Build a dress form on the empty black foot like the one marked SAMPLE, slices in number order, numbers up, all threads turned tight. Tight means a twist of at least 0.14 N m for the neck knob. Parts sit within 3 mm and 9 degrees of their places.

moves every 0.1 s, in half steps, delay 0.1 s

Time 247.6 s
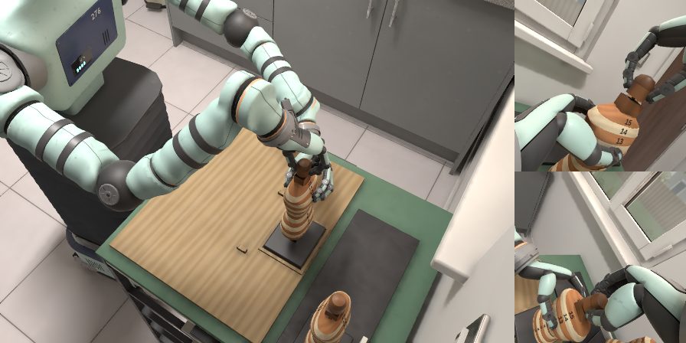C555 R521670371500600500598500480017t512524604i521554605m505554605e439669362 L522690372452521415413500549047t513491604i520432605m507431605e489682486

R498498501500598502500t504524491i497488496m500487495 Lt497481497i499509499
R498498501500598502500t504523491m500488495
R500498502500600502500t503522492
R500498502500600502500i498488496m500489495
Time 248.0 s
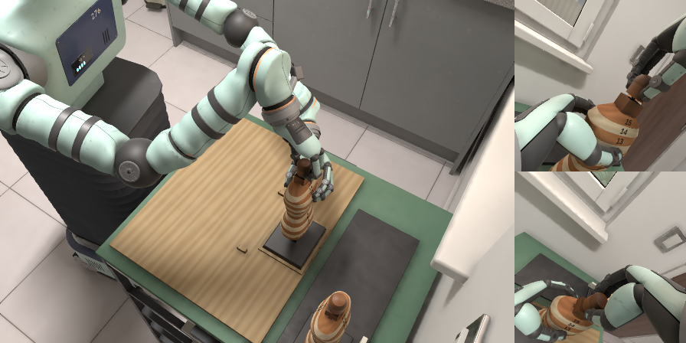C555 R521670371501600501557501418017t513524604i520554605m505554605e445667373 L522691372452521415413500549047t513491604i520432605m507431605e489682486

R497498503498596501500t502521492i498489496
R495498505498582501500m500490496
R495498505498560501500t503521493i498490497
R493498503500532502500
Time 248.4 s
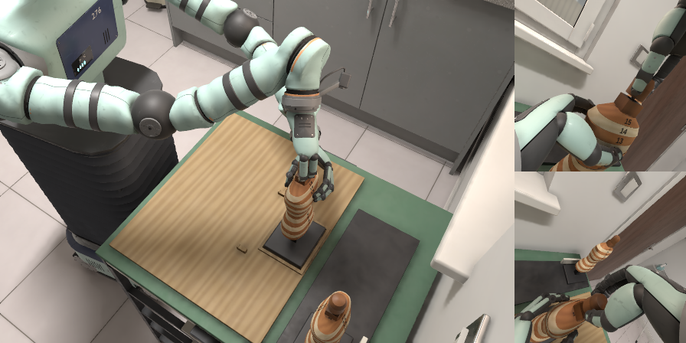C555 R521670371500600500493500400018t512523604i520553605m506554605e452656391 L522691372452521415413500549047t513491604i520432605m507430605e489682486

R494498501500510500500t504523492
R494498501t504519494i498491497m499491496
Rt503515496i499493498m499493497 Lt497483498i499509499m499510498
hold
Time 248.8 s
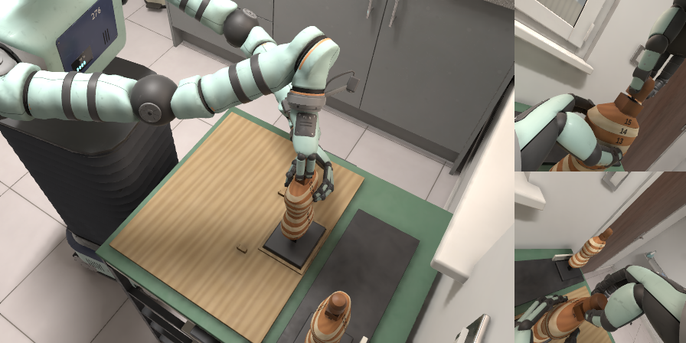C555 R521670371500600500484500401018t512523604i520554605m505554605e453649394 L522691372452521415413500549047t513491604i520432605m507430605e489682486

hold
Rt503516495
Lt498481497
R492500500
Rt503518494i498491497m500492497
